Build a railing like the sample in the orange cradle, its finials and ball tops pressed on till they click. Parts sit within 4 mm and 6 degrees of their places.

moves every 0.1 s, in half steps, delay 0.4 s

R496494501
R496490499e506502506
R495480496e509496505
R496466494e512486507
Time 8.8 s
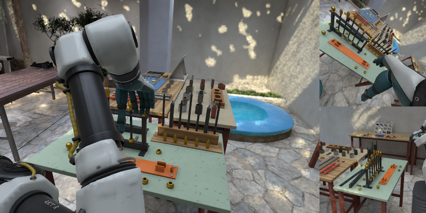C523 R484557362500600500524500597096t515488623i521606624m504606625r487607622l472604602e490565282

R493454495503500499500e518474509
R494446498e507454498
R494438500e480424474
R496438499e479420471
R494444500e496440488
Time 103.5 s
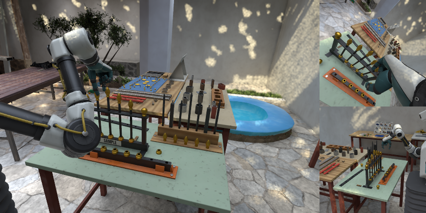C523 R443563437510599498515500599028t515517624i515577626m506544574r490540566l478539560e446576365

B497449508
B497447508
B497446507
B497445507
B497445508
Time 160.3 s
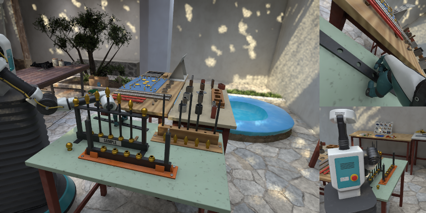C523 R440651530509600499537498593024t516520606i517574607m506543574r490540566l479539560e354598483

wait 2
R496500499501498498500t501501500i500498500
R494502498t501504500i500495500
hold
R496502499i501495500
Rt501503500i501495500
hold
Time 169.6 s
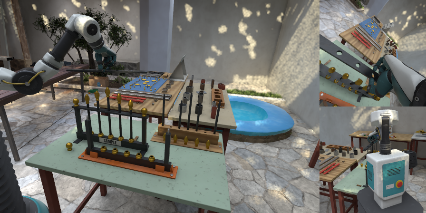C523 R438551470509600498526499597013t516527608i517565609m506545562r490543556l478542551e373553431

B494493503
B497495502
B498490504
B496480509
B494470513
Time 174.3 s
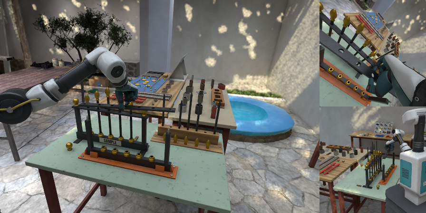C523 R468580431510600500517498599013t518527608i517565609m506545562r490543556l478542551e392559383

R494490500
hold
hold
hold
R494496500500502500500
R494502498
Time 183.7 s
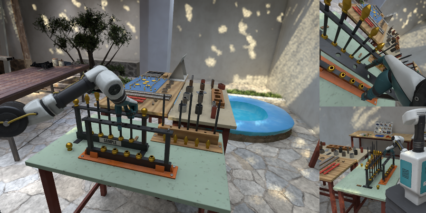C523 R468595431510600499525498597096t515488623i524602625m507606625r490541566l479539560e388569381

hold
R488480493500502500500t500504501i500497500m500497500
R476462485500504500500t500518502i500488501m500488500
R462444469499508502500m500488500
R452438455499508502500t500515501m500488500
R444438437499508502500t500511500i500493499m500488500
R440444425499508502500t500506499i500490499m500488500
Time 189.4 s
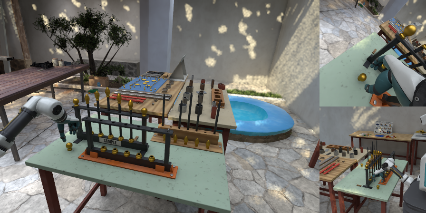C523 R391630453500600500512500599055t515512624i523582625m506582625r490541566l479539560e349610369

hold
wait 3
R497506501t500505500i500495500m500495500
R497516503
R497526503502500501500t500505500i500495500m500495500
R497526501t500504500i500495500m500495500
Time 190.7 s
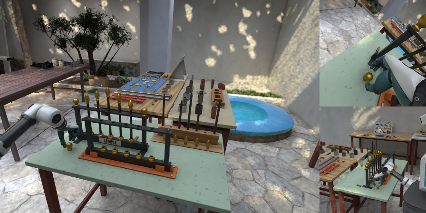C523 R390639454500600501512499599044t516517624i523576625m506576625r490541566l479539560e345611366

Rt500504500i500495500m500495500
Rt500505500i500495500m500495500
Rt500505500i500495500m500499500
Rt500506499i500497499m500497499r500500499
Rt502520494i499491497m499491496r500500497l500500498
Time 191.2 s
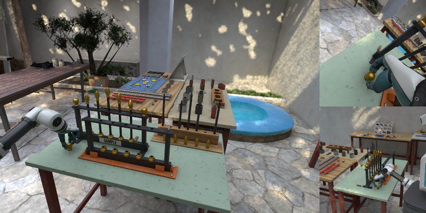C523 R390642454500600501512499599030t515523624i523568626m506568625r490541566l479539560e345612366

Rt503527490i498488495m499487494
R498486499t502525491i498488496r500500497l501500497
R498466499t502525492i498486496m500486495r500500497
R498440499l501501498
R501422498r500500497l500500498
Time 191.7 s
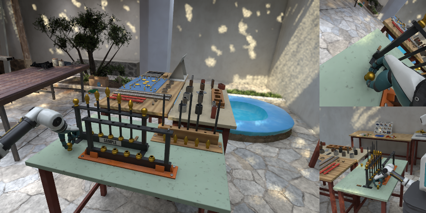C523 R390641454500600501512499599024t515526625i524565625m506566625r490541565l479539559e345612366

R510410495t503529490i498485495m499485494r500500497l500500498
R521398490t503533487i498484494m499484493l500500498
R530392488500502500500t504536485i497482493m499482492r500501497l500501498
R535390485l500501498
R540390483500502500500l500501498
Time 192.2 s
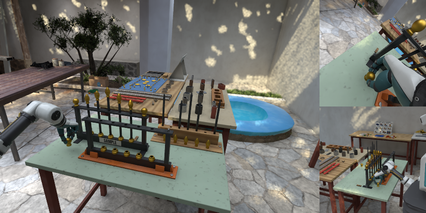C523 R390632453500600501512499599022t515527624i524563625m507565625r490540561l479540556e346611368

R543392482498504499500r499501498
R547394481499506502500
R550396480499508502500
R555406477500508500500
R557420478500510500500
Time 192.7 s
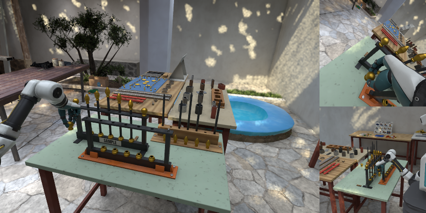C523 R398607450500600501513499599022t515527624i524563625m507565625r491541557l479541552e361604372

R556442480500512500500
R552466485500510500500
R541490492500506500500
R527506495501504498500
R513514498
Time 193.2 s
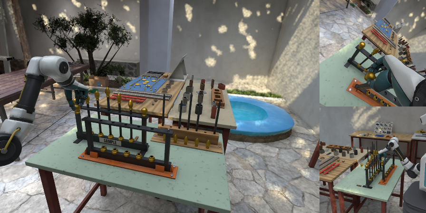C523 R411583445500600501520499598022t515527624i524563625m507565625r490542556l478541552e380592374

R504510499
R500502500
hold
R496498499
hold
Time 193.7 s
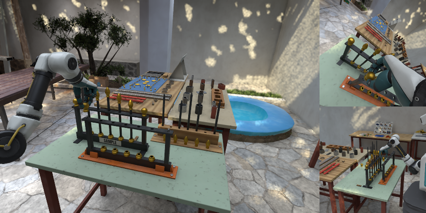C523 R421581443500600501526499597022t515527624i524563625m507565625r490542556l478541552e386588370

hold
hold
R496498499
R497502497
R499506497502500501500
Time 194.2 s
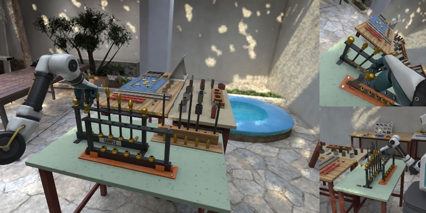C523 R422582443500600501526499597022t515527624i524563625m507565625r490542556l478541552e386588370

R499508497t506535484m498482491r500501499l500501499
R497508497
R496508499
R496508499
R496508499t503535485
R496508499
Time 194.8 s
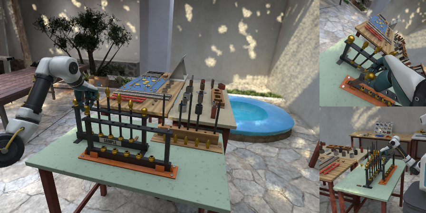C523 R422585443500600501526499597021t515528624i524563625m506564625r490542556l478542551e386589368

R498506499
R498508499
R498508499
R496508499
R496504499
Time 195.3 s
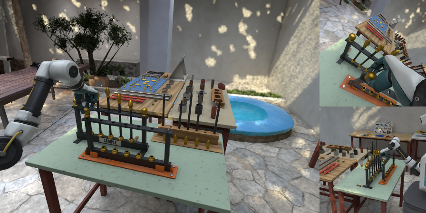C523 R422588443500600501526499597021t516528624i523564625m504564625r490543555l478542551e386590366

hold
R498496499
Rt502535486m501483492
hold
hold
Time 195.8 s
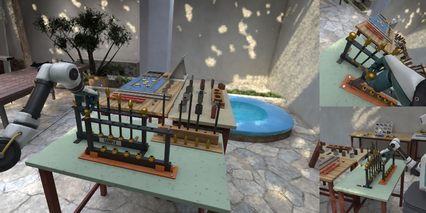C523 R422590443500600502526498597021t516528624i523564625m504564625r490543555l478542551e385591365

hold
hold
hold
R496500499
R496502499
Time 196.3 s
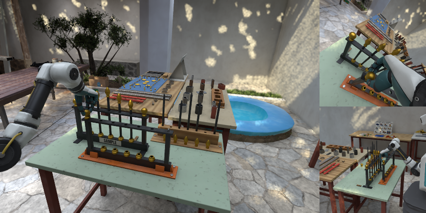C523 R422589443500600502526499597022t515527624i524563625m506564625r490543555l478542551e385591365

R498506499
R498508499
R498512499
R498514499
R498516499
R498520499
R498522499
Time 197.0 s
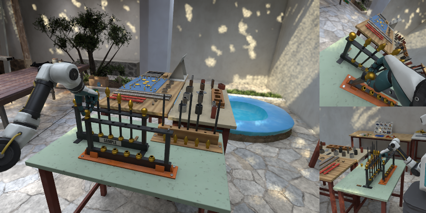C523 R422590443500600502526498597022t515527624i524563625m506564625r490543555l478542551e385591365

R499498502500500500500
R498498499
hold
hold
Rt504536485
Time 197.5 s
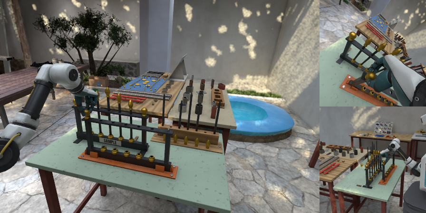C523 R421590443501600502526497597021t515527624i524563625m506564625r490543555l478542551e385592365

hold
R498498499499500502500
R498496499
R498490499499498502500
hold
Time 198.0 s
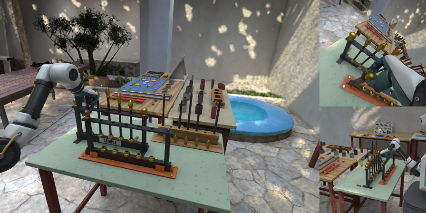C523 R422590443500600502526498597021t515527624i524563625m506564625r490543555l478542551e385592365

R496490499
hold
R496490499
hold
hold
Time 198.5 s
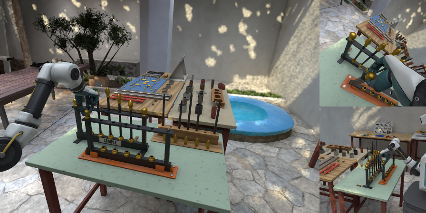C523 R422590443499600501525499597021t515527624i524563625m506564625r490543555l478542551e385591365

R496494499t502524492i498488496m499488495
R496496499t500506499i500497499m500497499
Rt500498500i500502500m500501500
R498494499t500497500i500504500m500504500
R498482499t500494500i500507500m500506500r500500501l500500501
R498470499t500486500i500516500m500516500r500499504l500498504
R496462499t500489500i500513500m500512500r500497505l500499503
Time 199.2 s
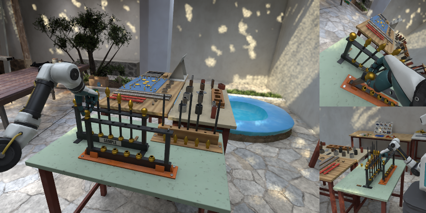C523 R421590443499600502525499597023t515526624i524564625m506565625r490543555l478542551e385591365

R496464499t500493500r500498506l501499504
R496474499t500499500m500501500r500499503
Rr500500502l501498504
Rr500500502
Rl501499503
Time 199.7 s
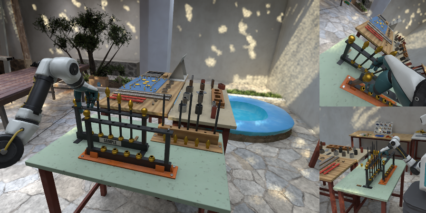C523 R421584443499600502525499597051t515514624i524579625m506580625r490541560l478541554e387589367

Rr500500502l500500502
Ri500501500
Rt500494501i499507502m500504501r500500503l500500502
Rt500485501i498513502m499513501r499501527l501497514
R498496499t500478499i498521499m498521500r497527552l499509538
Rt501480498i498518497m498522499r495556553l495541547
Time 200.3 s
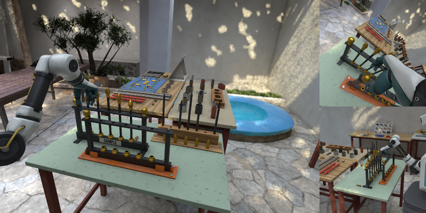C523 R421582443499600502525499597052t515513625i524580625m506580625r490540564l479539559e387588368

Rr498565530l492565529
Rr500537508l494556506
Rr502517498l498530493
Ri500501500r501507499l500510496
hold
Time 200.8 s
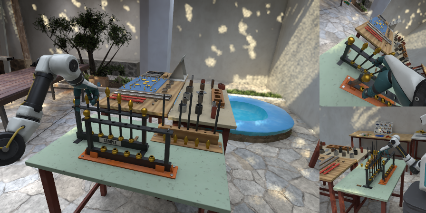C523 R422582443499600502525499597096t515490624i522603625m504602626r487575621l476559606e387588368

hold
hold
R513488492498502499500t500516501i500488501m500488500r500489500l500491504
R535482487498504499500l500490505
R561484479498512499500t499515501i500486501m500489500r500489499l500489505
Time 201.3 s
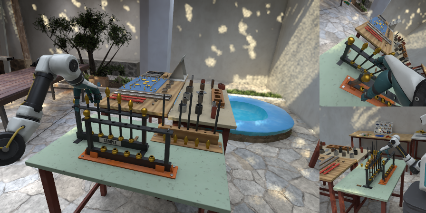C523 R422582443499600502525499597096t515488623i521606624m504606625r488606622l472603603e387588368

R577494475500522500500t499512500i500489500m500488500r500490500l500487502
R587498470500526500500t500513500i500488500m500488500r500489500l500488501
R588498468498524499500t500513500i500489500m500488500r500488500l500489500
R572496473498518499500t500511500i500489500m500488500r500489500l500491499
R552496479498512499500t500509500i500488500m500488500r500488500l500496500
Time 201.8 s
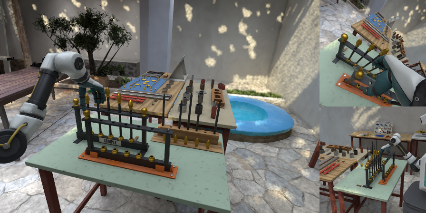C523 R430580440499600500530500595074t515504624i521592626m504594625r488594622l472591609e391584366

R526496488500506500500t500501500i500498500m500499500r500493500l500499500
Rt501514497i500492499m500496499r500493500l500498500
Rt500502499i500497499
Rt501515497i500489498m500493499
Rt500496501i500500501m500497500
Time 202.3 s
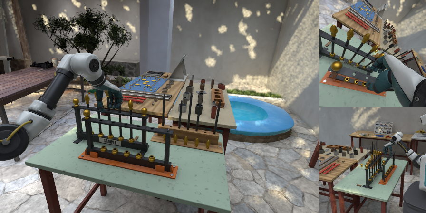C523 R449581433498600499545502589038t515521625i521574626m504574626r488576622l473575609e397578362

R498492499t500505499i500497500
R498482499t499492502i500504501e500484500
R496466499e497468501
R496448499e496452501
R496440499e496446505
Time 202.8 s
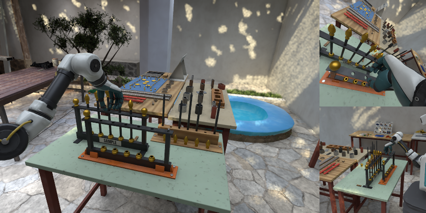C523 R449581433498600500546501589025t516529623i521568625m504570625r488571622l473573609e398577361

R496442499e496448505
R498450499e497452501
R498456499e496454499
R498458499e496454499
R496456499e496456499
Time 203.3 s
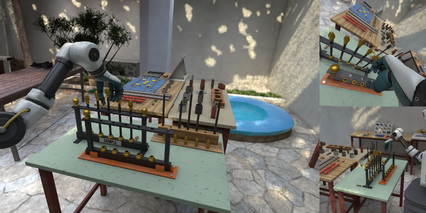C523 R449570433499600500546501589032t515523625i521570625m504571625r488571622l473573609e397569363

R496458499e496458499
R496458501e496458499
R496458501e496456499
R498454499e499454497
R498460499e499456496
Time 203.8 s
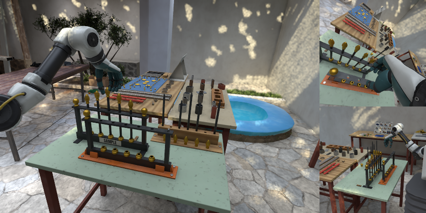C523 R449559433498600500546501589032t515523625i521570625m504571625r488571622l473573609e396557363

R498470499e498464493
R496486499e498480493
hold
hold
hold
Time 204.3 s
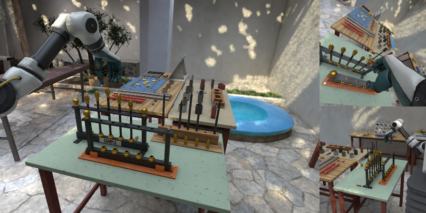C523 R449550433498600500546501589032t515523625i521570625m504571625r488571622l473573609e395547364

hold
R496492499
hold
B499499501
B499497502
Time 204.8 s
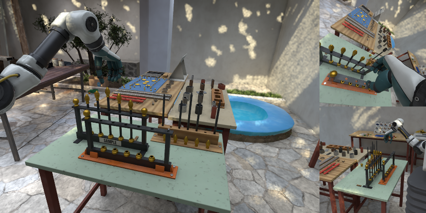C523 R449549433498600500546501589032t515523625i521570625m504571625r488571622l473573609e395544363

B498495503
B497493504
B496492505
B496490506
B495489507
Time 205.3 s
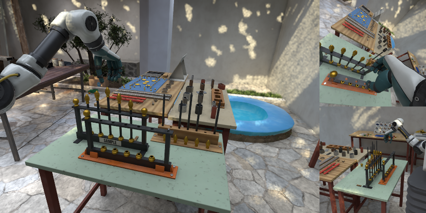C523 R449549434499600500545501589032t515523625i521570625m504571625r488571622l473573609e395544363

B494487509
B493485510
B493483510
B492482511
B491481512
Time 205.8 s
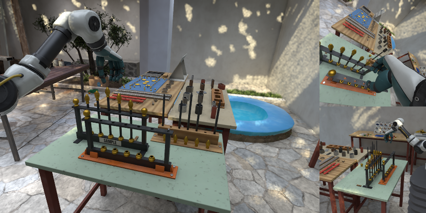C523 R451549433498600500543501590032t515523625i521570625m504571625r488571622l473573609e398544361

B491480514
B490478515
B490476515
B489474516
B488473517
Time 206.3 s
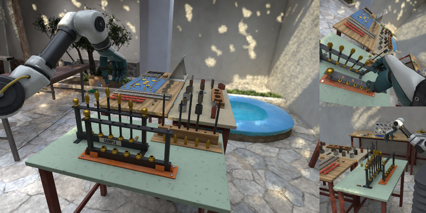C523 R455549432498600500540501592032t515523625i521570625m504571625r488571622l473573609e404544358

B487472518
B487471519
B487470519
B486468520
B486467521
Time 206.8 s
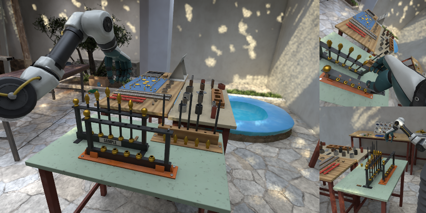C523 R459549431498600499534501594032t515523625i521570625m504571625r488571622l473573609e413544355

B485465522
B485464523
B484463524
B484463524
B483462524
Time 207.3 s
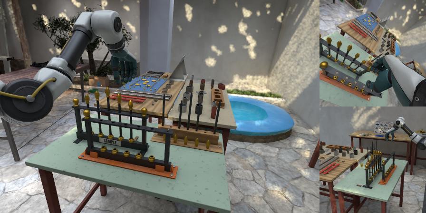C523 R465549431499600499528501596032t515523625i521570625m504571625r488571622l473573609e424544351

B483460526
B482459526
B482458526
B482458527
B482457528
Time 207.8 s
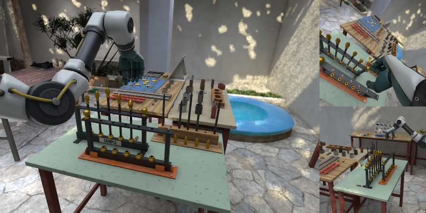C523 R472549431499600499519501598032t515523625i521570625m504571625r488571622l473573609e438544348

B482457528
B481456528
B481455528
B481455528
B480454529
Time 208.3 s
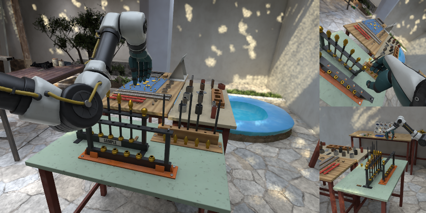C523 R480549431499600499510501600032t515523625i521570625m504571625r488571622l473573609e454544346

B480454530
B480454529
B480453530
B480453529
B480453530
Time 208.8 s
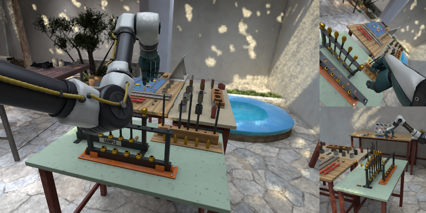C523 R489549432499600499499501600032t515523625i521570625m504571625r488571622l473573609e471544345

B480453530
B480453530
B480453530
B480452530
B480452530
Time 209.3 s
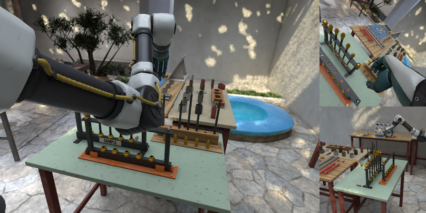C523 R497549435499600499489501599032t515523625i521570625m504571625r488571622l473573609e489544346

B480453530
B481454530
B481454530
B481455529
B481455528
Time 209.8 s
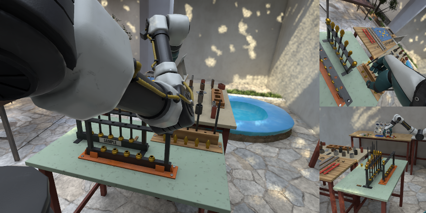C523 R506549438499600499478501598032t515523625i521570625m504571625r488571622l473573609e507544349

B481456528
B481456528
B481457528
B482457527
B482458527
